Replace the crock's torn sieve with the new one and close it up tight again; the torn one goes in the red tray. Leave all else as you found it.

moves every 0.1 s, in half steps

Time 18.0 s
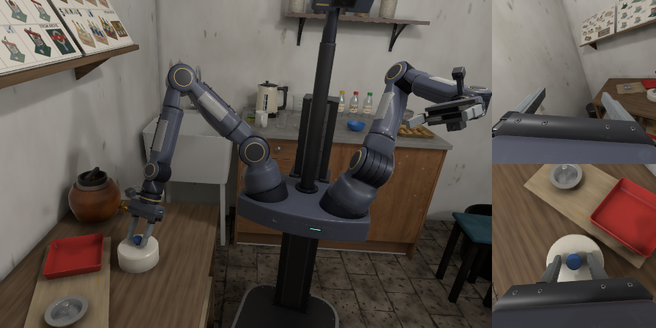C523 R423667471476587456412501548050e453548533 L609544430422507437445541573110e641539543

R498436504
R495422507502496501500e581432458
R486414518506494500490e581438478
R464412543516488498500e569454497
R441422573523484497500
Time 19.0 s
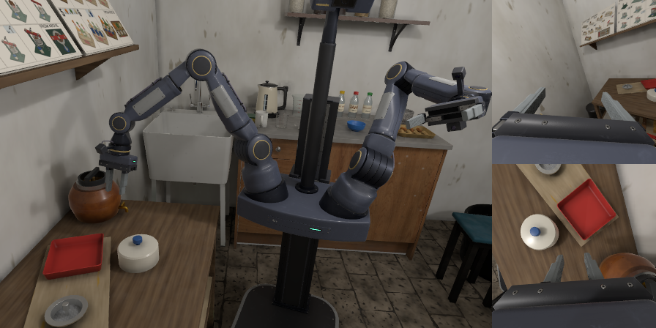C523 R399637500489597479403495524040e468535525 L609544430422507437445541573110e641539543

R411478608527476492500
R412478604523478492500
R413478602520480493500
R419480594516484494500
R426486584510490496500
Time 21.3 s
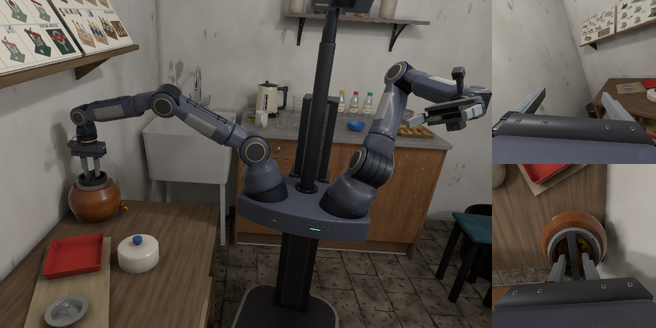C523 R365643538500600500400500505032e441565528 L609544430422507437445541573110e641539543

hold
hold
hold
hold
hold
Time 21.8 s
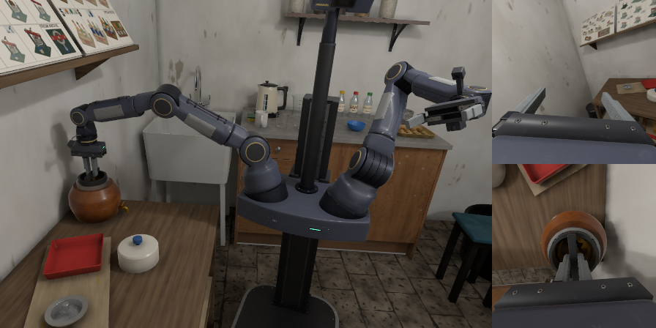C523 R365644538500600500400500505014e441565528 L609544430422507437445541573110e641539543

hold
hold
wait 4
R504496502500488500500
R504496502500474500500
R504496502500454500500
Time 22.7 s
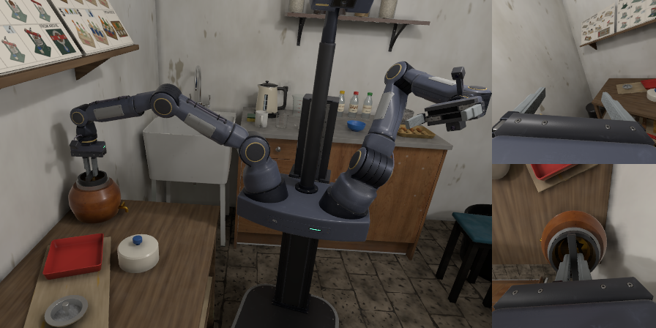C523 R365644538500600500400500493013e441565528 L609544430422507437445541573110e641539543

R504496500500436500500
R504496500500412500500
R504496500500396500500
R504496500499386502500
R502496501499386502500
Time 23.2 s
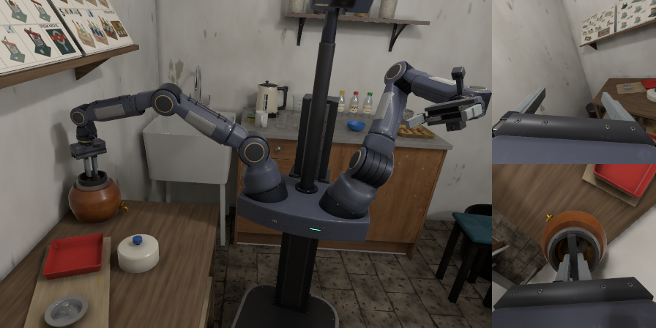C523 R365643539500600500440500420013e441565531 L609544430422507437445541573110e641539543

R503496499500382500500
R503496499500386500500
R503496499500384500500
R503496499500384500500
R503496499500384500500
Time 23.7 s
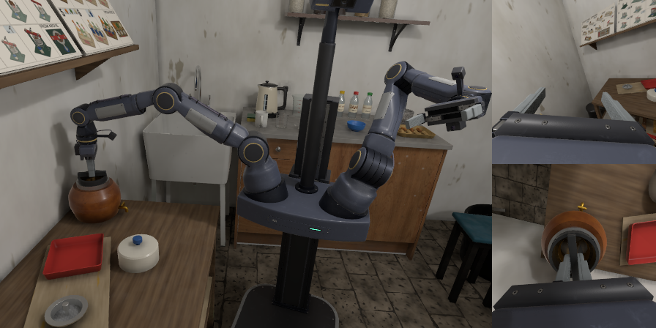C523 R365643539500600500537500407013e441565535 L609544430422507437445541573110e641539543

R503496499500384500500e500502522
R503496499500384500500
R503496499498386499500
R503496499498384499500
R503496499500384500500
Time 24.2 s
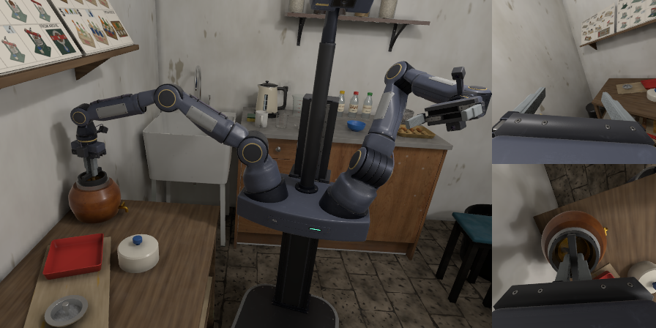C523 R365643539500600500597500474013e441565539 L609544430422507437445541573110e641539543

R504496500500384500500
R504496500500384500500
R504496500501384498500
R504496500501384498500
R504496500501384498500
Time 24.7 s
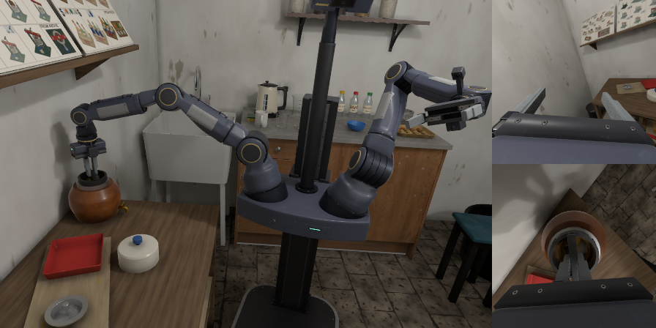C523 R365643539500600500565500576013e441566542 L609544430422507437445541573110e641539543

R504496500501386498500
R504496500501408498500
R504496500501430498500
R504496500500462500500
hold
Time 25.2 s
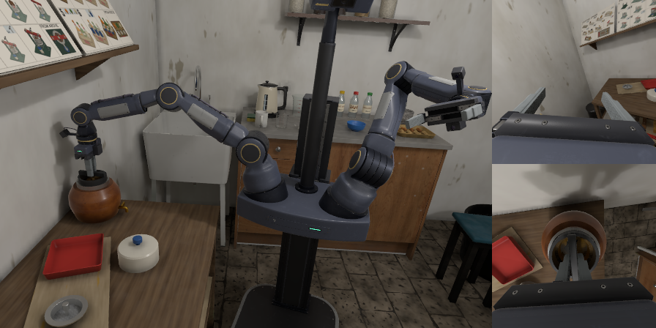C523 R365643539500600500508500600013e442566545 L609544430422507437445541573110e641539543

hold
hold
R503498499500500500500
hold
hold
hold
R502498501500500500500
hold
hold
hold
R503498499500500500517
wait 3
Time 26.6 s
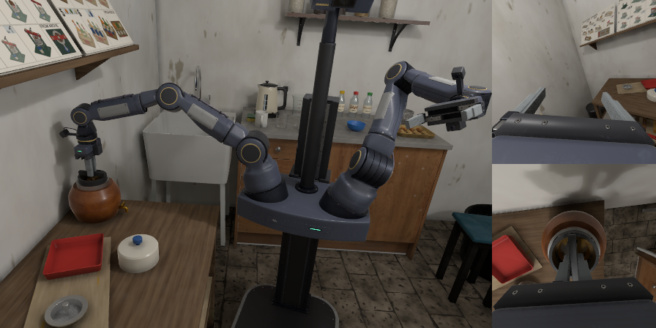C523 R365643539500600500507500600020e441567545 L609544430422507437445541573110e641539543

hold
hold
R502494501500502500500
R504484502500508500500
R504472500500518500500
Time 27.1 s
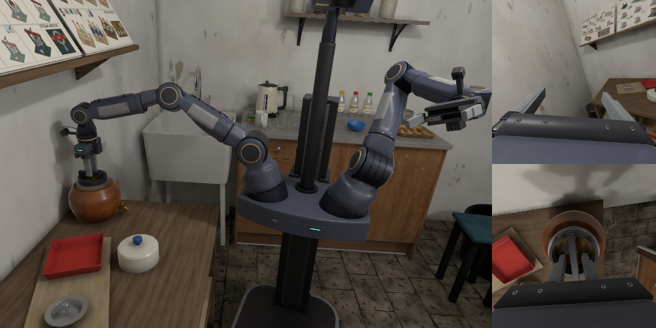C523 R365641539500600500511500599030e442566545 L609544430422507437445541573110e641539543

R504470500500538500500
R503476499500562500500
R503488499500590500500
R503496499500610500500
R502498501500620500500
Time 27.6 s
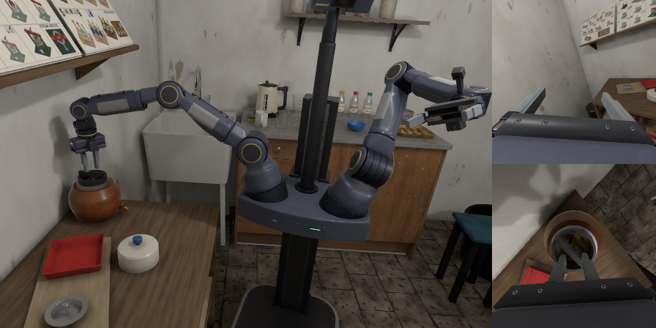C523 R366638539500600500574500567030e442564542 L609544430422507437445541573110e641539543

R502498501501624498500
R503496499500622500500
R503498499500626500500
R503498499500624500500
R502498501500624500500
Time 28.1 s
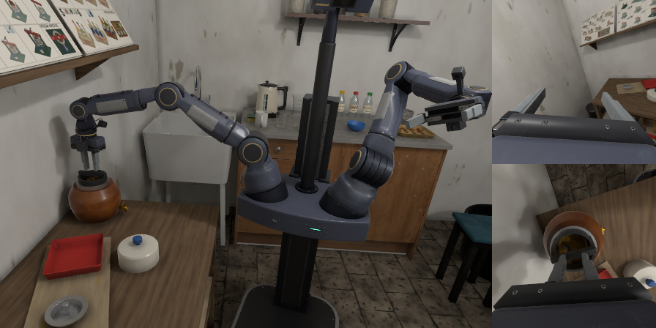C523 R366638539500600500594499466030e442563539 L609544430422507437445541573110e641539543

R502498501500624500500
R503496499500624500500
R503498499500622500500
R501498498500624500500
R502498501500626500500
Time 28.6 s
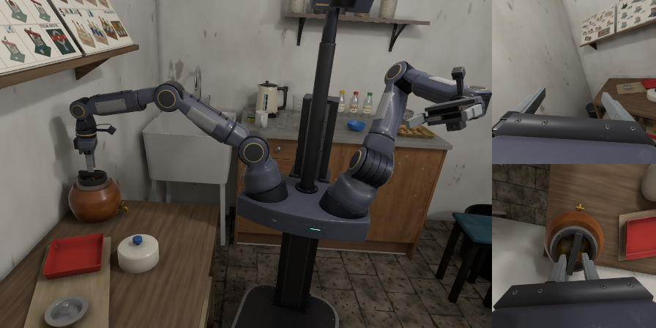C523 R365638539500600500523500403030e442563535 L609544430422507437445541573110e641539543

R503498499500626500500
R502498501500624500500
R503498499500624500500
R502498501500622500500
R502498501500622500500
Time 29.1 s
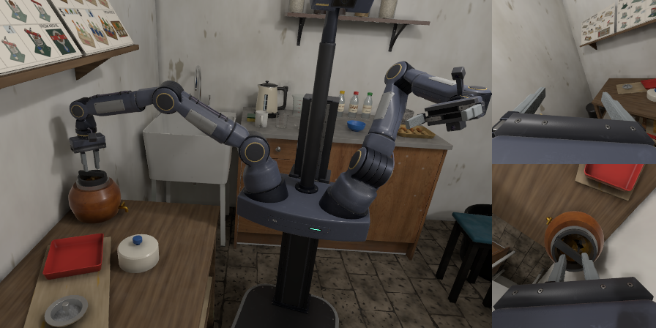C523 R365638539500600500417500444030e442563531 L609544430422507437445541573110e641539543

R502498501500624500500
R503498499500624500500
R503498499500622500500
R502498501500622500500
R502498501500624500500e501502492
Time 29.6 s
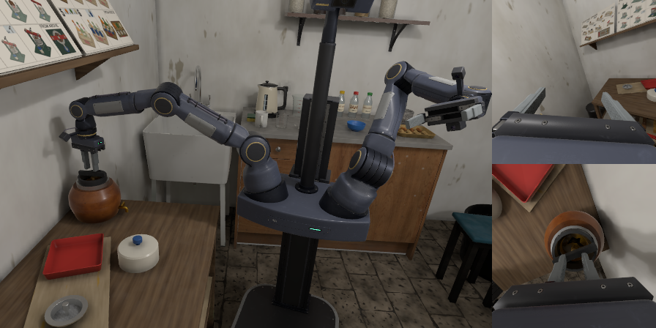C523 R365638539500600500407500538030e441564527 L609544430422507437445541573110e641539543

R503498499502624501500
R502498501502624501500
R503500499500618500500
R502506501499600502500
R502514501500574500500
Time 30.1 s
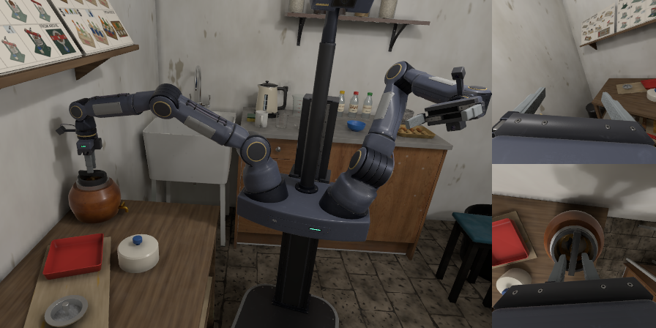C523 R365638539500600500485500599030e441565524 L609544430422507437445541573110e641539543

R502522501500548500500
R503524499500524500470
R503514499e498506488
R502504501502502501500
R502498501
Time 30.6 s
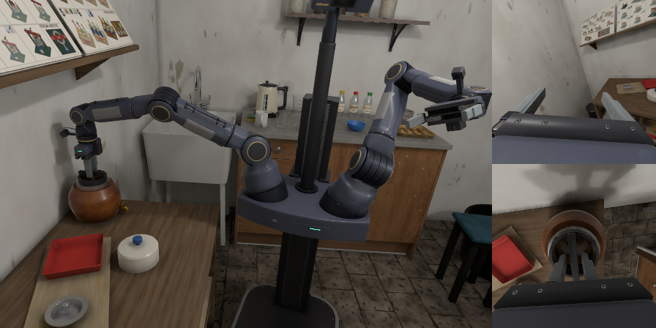C523 R365643539500600501509499600022e440567522 L609544430422507437445541573110e641539543

R502498501
hold
R502498501500494500500
R503498499500474500500
R503498499500450500500
